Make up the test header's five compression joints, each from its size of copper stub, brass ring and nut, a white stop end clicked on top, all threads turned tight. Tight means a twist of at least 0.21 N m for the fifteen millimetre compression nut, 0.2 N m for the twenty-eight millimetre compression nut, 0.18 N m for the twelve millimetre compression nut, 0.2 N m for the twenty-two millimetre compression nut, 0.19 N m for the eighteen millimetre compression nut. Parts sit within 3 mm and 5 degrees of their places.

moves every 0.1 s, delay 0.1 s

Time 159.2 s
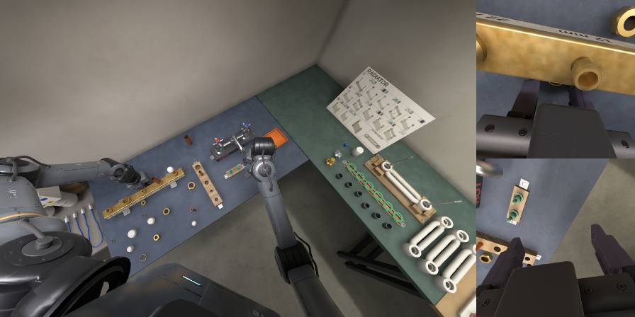C569 R522681308500600500592500462094e542642222 L372735300500600500415500447042e364595272 E522569

hold
L500500500500500500460
L500500500500500500460
L500499500500500500460
hold
L500500501
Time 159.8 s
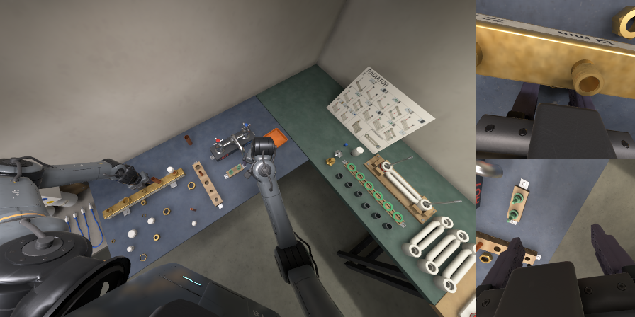C569 R522681308500600500592500462094e542642222 L372736300500600500415500447042e365596272 E522569

L500500501500500500469
hold
hold
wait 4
L500492500
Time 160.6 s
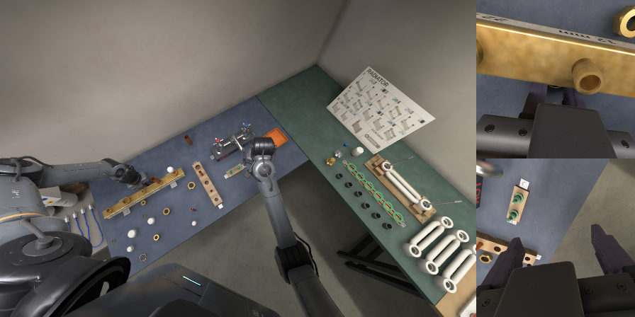C569 R522681308500600500592500462094e542642222 L372736300500600500415500447025e365596273 E522569

L500481500500498500500
L501465500500491500500
L505453500500482500500
L509449499500468500500
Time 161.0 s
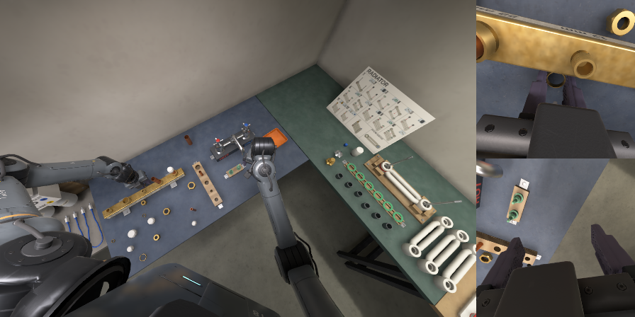C569 R522681308500600500592500462094e542642222 L372727300500600500419500442025e361589271 E522569

L512452499499456499500
L513459499499451499500
L514466499500450500500
L514475499500450500500
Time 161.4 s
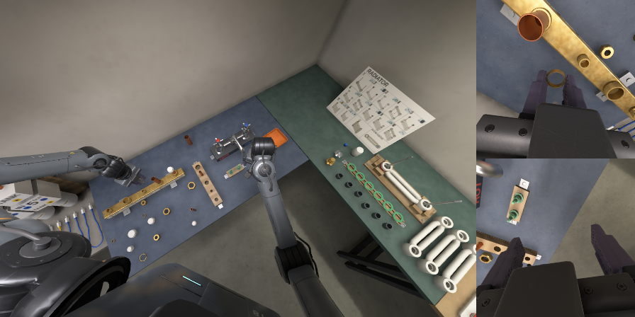C569 R522681308500600500592500462094e542642222 L377706300500600500465500406025e355573266 E522569

L513483499499450499500
L513488500500450499500
L513492500500449500500
L514496499499449500500
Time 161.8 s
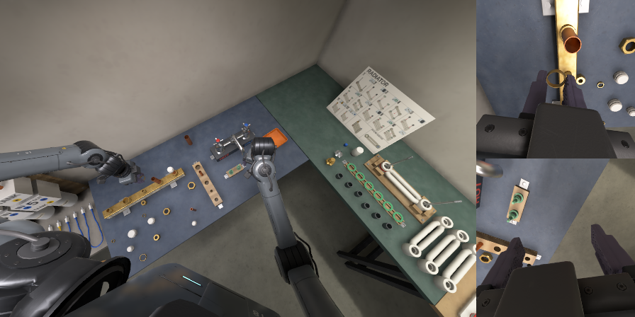C569 R522681308500600500592500462094e542642222 L382698300500600500540500408025e354568264 E522569

L514498500500449500500
L514500499500449500500
L513502499500449500500
L513504499500449500500
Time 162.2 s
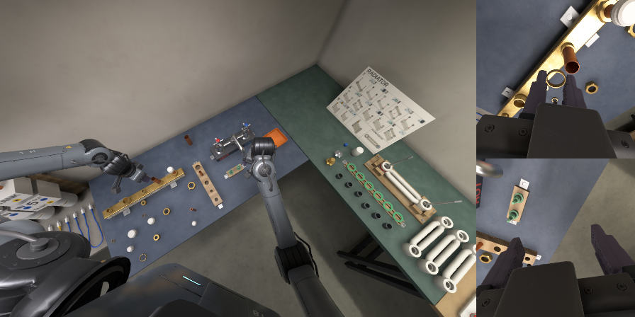C569 R522681308500600500592500462094e542642222 L388696299500600500593500462025e355569265 E522569

L513505500500451500500
L511504500500459499500
L508503500500469499500
L504502499500483500500
